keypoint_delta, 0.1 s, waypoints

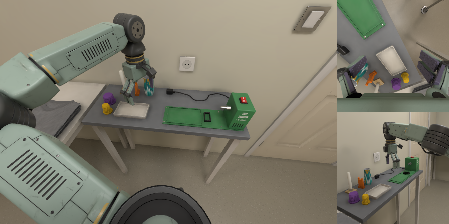R -112 355 442, 0 100 -1, -60 0 -80, 120. Base. Head -8 46. Camera 523, 0 72 69, 100 0 0

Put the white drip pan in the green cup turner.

R437554549452500524546501478 B499500501 E502499
